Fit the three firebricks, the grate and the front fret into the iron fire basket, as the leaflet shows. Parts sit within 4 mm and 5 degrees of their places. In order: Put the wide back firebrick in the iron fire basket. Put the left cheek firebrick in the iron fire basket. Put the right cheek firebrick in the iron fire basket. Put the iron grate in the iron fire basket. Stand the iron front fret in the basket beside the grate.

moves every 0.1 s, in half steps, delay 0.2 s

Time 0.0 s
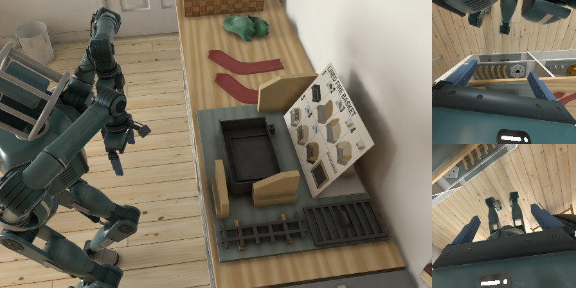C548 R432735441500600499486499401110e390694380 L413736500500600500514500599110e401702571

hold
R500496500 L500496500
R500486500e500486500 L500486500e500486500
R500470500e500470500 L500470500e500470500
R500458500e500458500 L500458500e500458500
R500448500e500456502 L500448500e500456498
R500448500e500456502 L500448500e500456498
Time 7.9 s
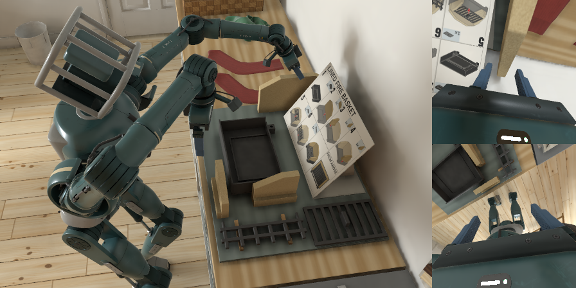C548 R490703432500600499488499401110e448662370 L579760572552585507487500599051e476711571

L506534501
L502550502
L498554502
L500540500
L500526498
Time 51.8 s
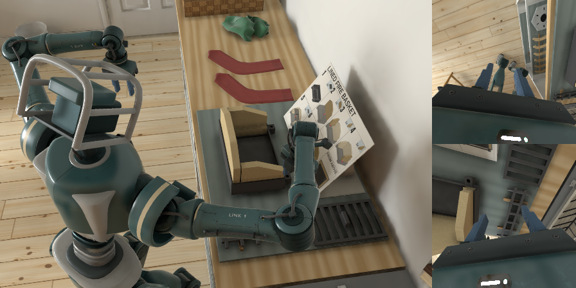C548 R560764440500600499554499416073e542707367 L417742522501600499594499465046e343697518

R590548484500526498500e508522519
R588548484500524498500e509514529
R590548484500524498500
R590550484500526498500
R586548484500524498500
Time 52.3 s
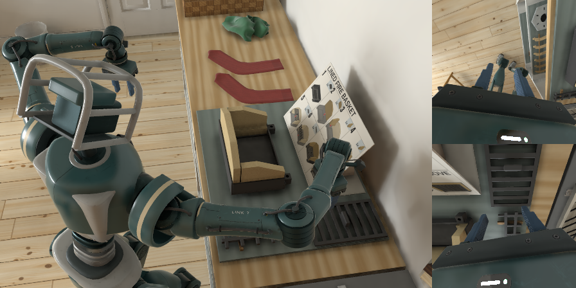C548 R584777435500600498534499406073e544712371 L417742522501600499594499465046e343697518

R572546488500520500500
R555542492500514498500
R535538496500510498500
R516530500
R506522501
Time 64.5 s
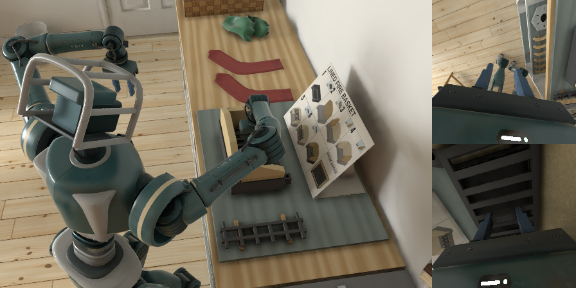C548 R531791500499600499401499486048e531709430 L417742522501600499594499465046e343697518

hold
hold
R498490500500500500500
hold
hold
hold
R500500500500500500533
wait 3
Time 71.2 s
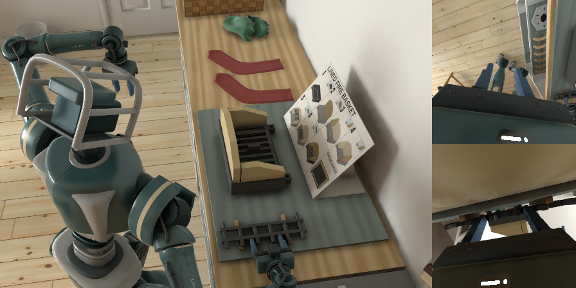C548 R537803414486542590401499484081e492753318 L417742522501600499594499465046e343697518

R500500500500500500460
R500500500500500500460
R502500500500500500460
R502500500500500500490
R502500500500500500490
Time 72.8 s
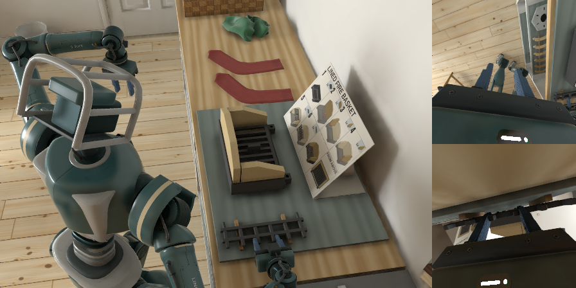C548 R537802414485547587401499484061e494749317 L417742522501600499594499465046e343697518

R499476506459500493500
R499474508459500493500
R499474512459498493500
R498472516460498493500
R498464518460498493500
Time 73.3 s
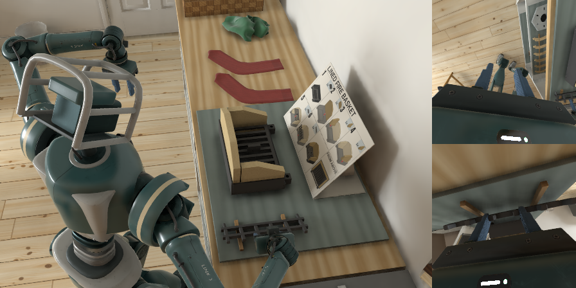C548 R537798415489577563401499485061e508729319 L417742522501600499594499465046e343697518

R497462522460500493500
R497468526460500493500
R497472526462500494500
R497466526464500496500
R497454524470498497500
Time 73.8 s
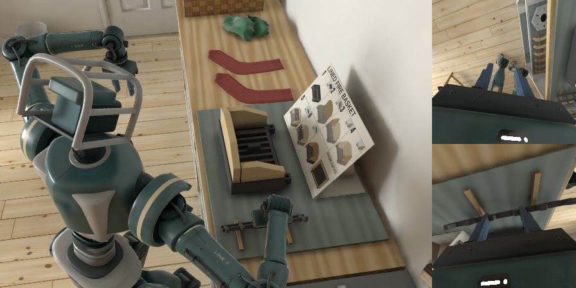C548 R536791420495596528401499484061e525724332 L417742522501600499594499465046e343697518

R501430528480490496500
R506408537490482497500
R512406554492470497500
R518416571490458497500e538472591
R521422579490454497500e534466605
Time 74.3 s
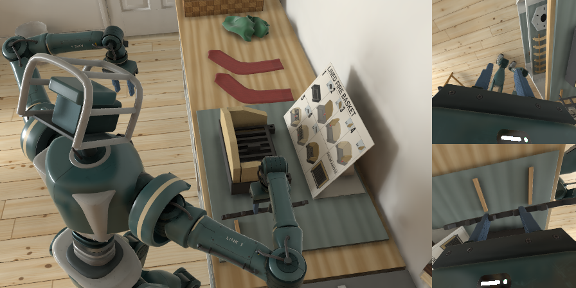C548 R536777427498600503403499478061e538723350 L417742522501600499594499465046e343697518

R523422581491454493500e524460603
R522428585491452491500
R524436585489450491500
R526450592489448489500
R525464596491446487500e491466600
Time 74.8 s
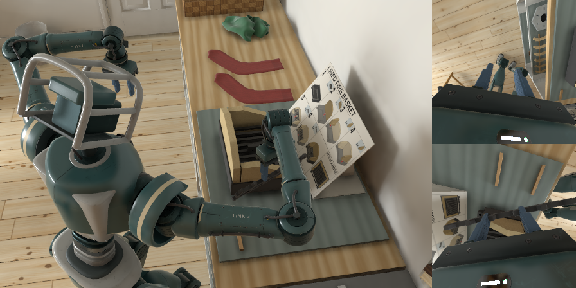C548 R542757447504600493420499440061e545714377 L417742522501600499594499465046e343697518

R527478596493446487500e483464593
R529486598494446485500e478470588
R531490598496446483500e474480582
R531492600498446484500e473490575
R531496600500444482500e474498571
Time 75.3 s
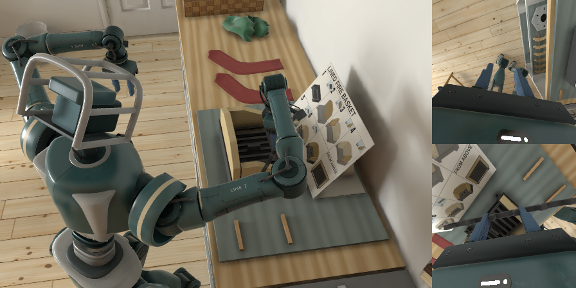C548 R549750472519597489459498409061e542706404 L417742522501600499594499465046e343697518

R527508598500446482500e472502565
R525538583502456484500e480518552
R521564565501466488500e490540537
R514576536501480492500e500548520
R506570515502492496500e503538506
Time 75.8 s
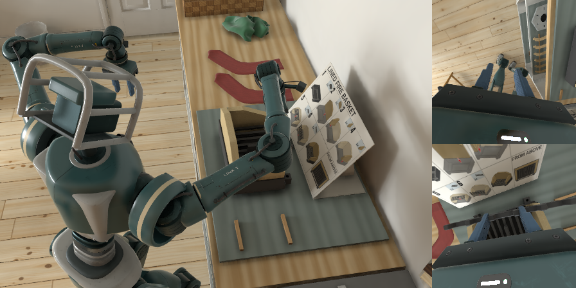C548 R556753498536593501506499400061e536706422 L417742522501600499594499465046e343697518

R502554504502498498500e502522500
R500536500
R498518500
R498506498
R498498498
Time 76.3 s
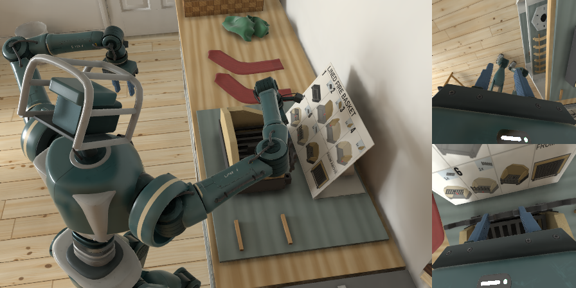C548 R558770504538592506516500401061e535715425 L417742522501600499594499465046e343697518

R500496498
hold
hold
hold
hold
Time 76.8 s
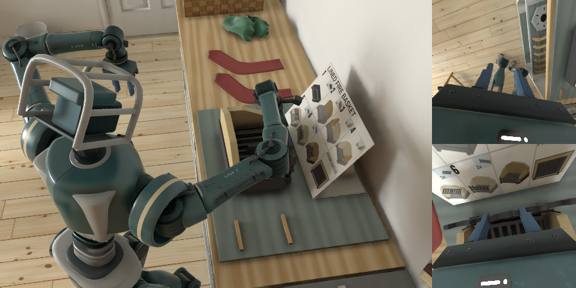C548 R558772503538592506516500401061e536716425 L417742522501600499594499465046e343697518

hold
R496492500
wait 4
R496496500500500498500
R494498499
R492500499500500496500
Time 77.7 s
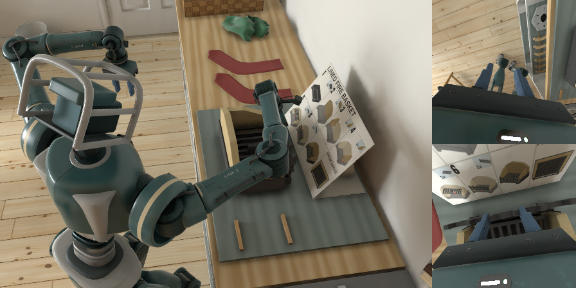C548 R557772503538592506516500401061e536716425 L417742522501600499594499465046e343697518

R494500499
R494502499
R494502499500502498500
R492500501
R492500501500500496500
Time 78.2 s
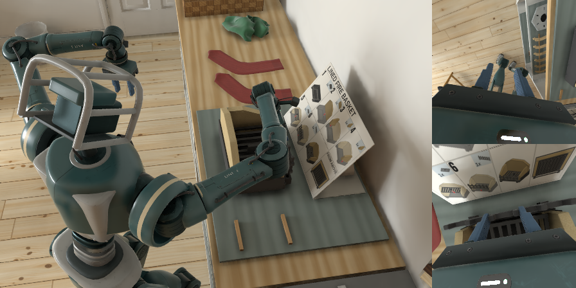C548 R556774503540591506515500401061e536717425 L417742522501600499594499465046e343697518

R494502499
R496504498
R500504498
R498504500
R498506500
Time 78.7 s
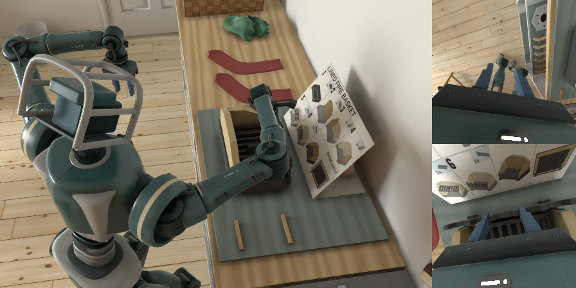C548 R555776503541591506515500401061e536717425 L417742522501600499594499465046e343697518

R498506500
R498504500
R498504500
R498504500
R498504500
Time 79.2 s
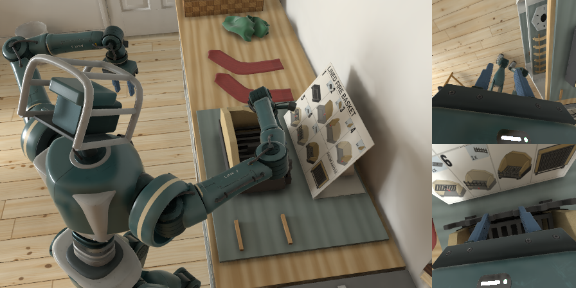C548 R555779503542591506515500401061e535719425 L417742522501600499594499465046e343697518

R498504500
R498504500
R498506500
R498504500
R498500498500500500500
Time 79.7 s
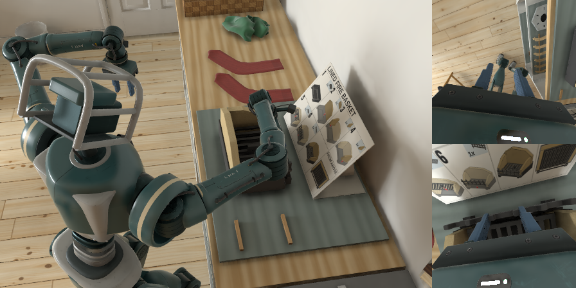C548 R555782504542591506515500401061e535720426 L417742522501600499594499465046e343697518

R498494498
hold
hold
R498494500
hold
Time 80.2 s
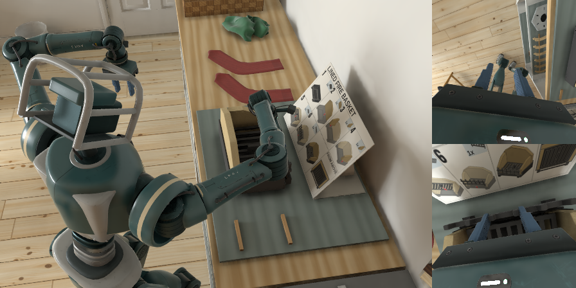C548 R555782503541591506514500401061e535720426 L417742522501600499594499465046e343697518

hold
R500498500500500500515
hold
R498502498
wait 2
R500500500
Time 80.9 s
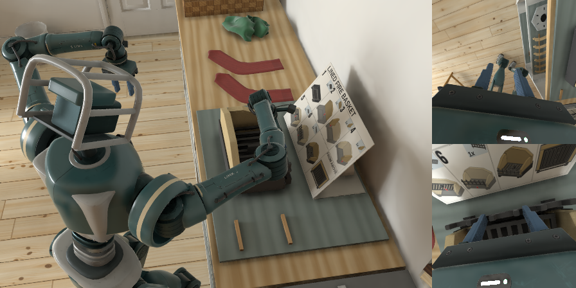C548 R555782504541591506514500401076e535720426 L417742522501600499594499465046e343697518

R498494500
R494488499
R488474499
R482456498
R480436498
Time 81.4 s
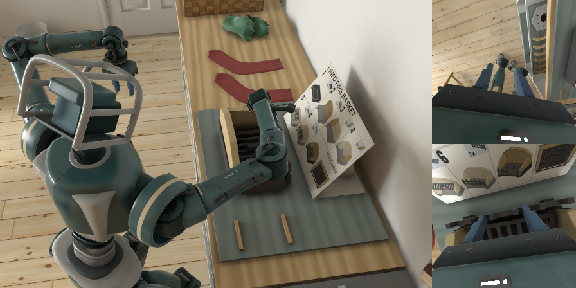C548 R554780503541591506514500401076e535720425 L417742522501600499594499465046e343697518

R482418498
R486408496
R492404497
R496410500
R496422500
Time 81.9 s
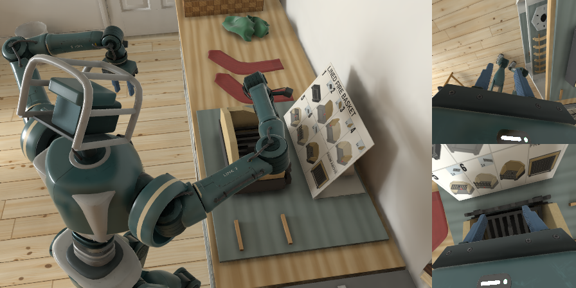C548 R550760503542591506515500401076e535711424 L417742522501600499594499465046e343697518

R496442500
R500458500500500500500
R502472500
R500484500
R500492500
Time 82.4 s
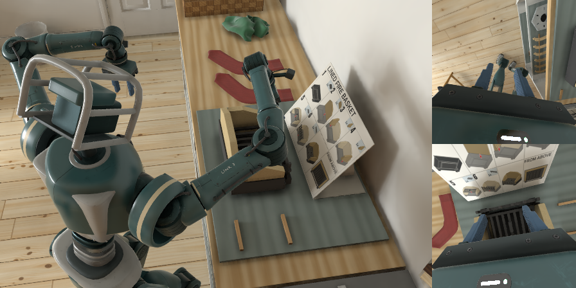C548 R549744502541591506515500401076e533703424 L417742522501600499594499465046e343697518

hold
hold
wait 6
R502502502
hold
R500500500
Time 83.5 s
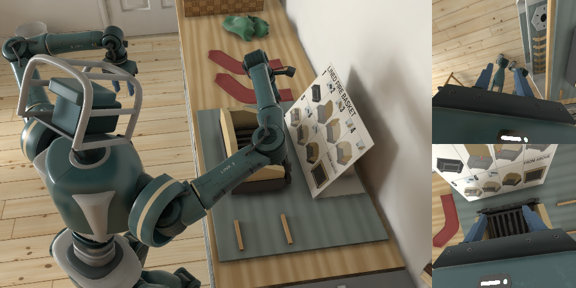C548 R550742502542591506515500401076e533702425 L417742522501600499594499465046e343697518

hold
hold
R500500500
hold
hold
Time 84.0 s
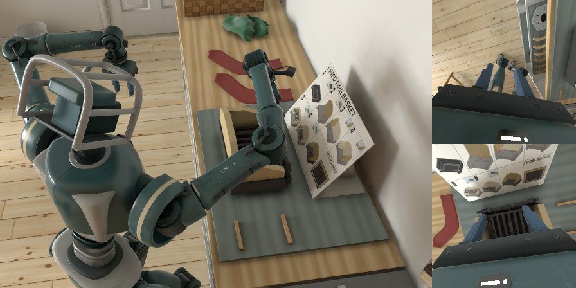C548 R550742503542591506515500401076e533702425 L417742522501600499594499465046e343697518

hold
hold
hold
hold
hold
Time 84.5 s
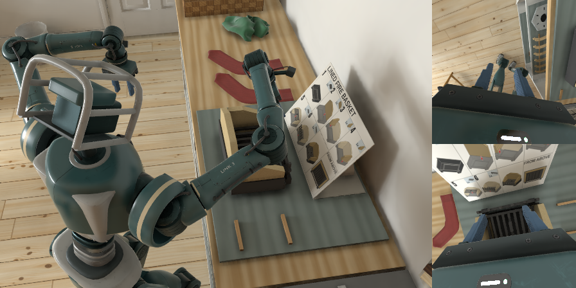C548 R550742503542591506515500401076e533702425 L417742522501600499594499465046e343697518

done
